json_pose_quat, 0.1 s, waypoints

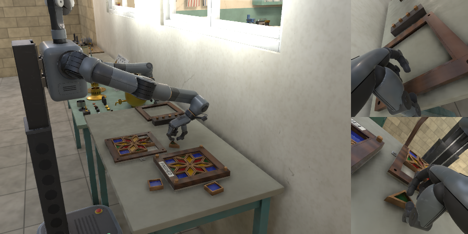R 495 -298 849, -21 3 -98, -97 15 21, 3, tips 17 32 107, 25 60 109, 6 44 75, -13 40 67. L 628 294 848, 1 -2 -100, -14 99 -2, 28, tips 17 -16 108, 27 -77 109, 6 -44 75, -13 -40 67. Base. Camera -137 -1606 1547, 41 84 -37, 90 -44 -2
{"right": {"position": [0.495, -0.298, 0.849], "rotation": [0.069, 0.645, -0.757, -0.079], "gripper": 0.003, "thumb": [0.017, 0.032, 0.107], "index": [0.025, 0.060, 0.109], "middle": [0.006, 0.044, 0.075], "ring": [-0.013, 0.040, 0.067]}, "left": {"position": [0.628, 0.294, 0.848], "rotation": [0.003, -0.070, 0.997, -0.012], "gripper": 0.028, "thumb": [0.017, -0.016, 0.108], "index": [0.027, -0.077, 0.109], "middle": [0.006, -0.044, 0.075], "ring": [-0.013, -0.040, 0.067]}, "base": [0.000, 0.000, 0.000]}

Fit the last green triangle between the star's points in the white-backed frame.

{"right": {"position": [0.495, -0.298, 0.833], "rotation": [0.069, 0.644, -0.758, -0.080], "thumb": [0.017, 0.033, 0.107], "index": [0.025, 0.061, 0.108], "middle": [0.006, 0.044, 0.074], "ring": [-0.013, 0.041, 0.066]}, "left": {"gripper": 0.027, "thumb": [0.017, -0.017, 0.108], "index": [0.026, -0.076, 0.109], "ring": [-0.013, -0.040, 0.066]}}
